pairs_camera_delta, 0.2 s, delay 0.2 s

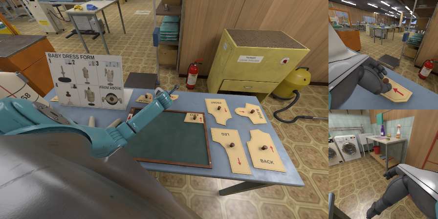R 386 370 314, 53 17 83, 54 68 -49, 96, tips 15 -12 123, 21 106 124, 4 106 125. L 16 -97 771, 46 5 89, 75 51 -42, 25, tips 15 -27 125, 21 -68 125, 4 -66 126. Base. Head 38 50. Camera 566, 0 -64 -77

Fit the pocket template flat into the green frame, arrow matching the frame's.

L: position x=+0 y=+4 z=+5 rotation rx=+0.1 ry=-0.2 rz=+0.1 grip=-14 thumb thumb_x=+0 thumb_y=-6 thumb_z=+0 index index_x=+0 index_y=+7 index_z=+0 middle middle_x=+0 middle_y=+10 middle_z=+0 | base forward=+0 left=+0 turn_left=+0.0
